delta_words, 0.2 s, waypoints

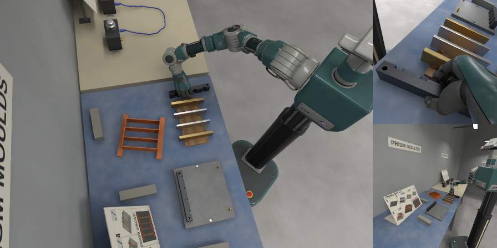R 120 1267 780, 32 94 10, 28 0 -96, 20, tips 15 27 124, 21 63 125, 4 63 126, -12 61 122, -27 62 110. Base. Camera 1294, 7 91 42, 100 -8 0

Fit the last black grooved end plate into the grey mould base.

R away 1 tipaway 1 close 17t504534486i499484494m500490496r500496499l500498499 B500500500
